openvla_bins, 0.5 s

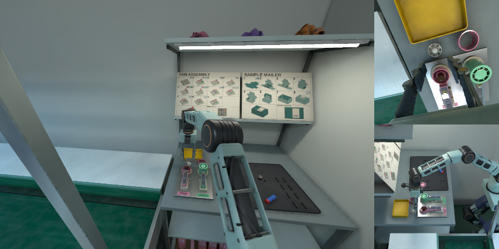R 5 206 799, -1 91 42, 99 5 -10, 54. Camera 604, 0 -91 -42

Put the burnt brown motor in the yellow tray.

123 147 94 129 128 128 66
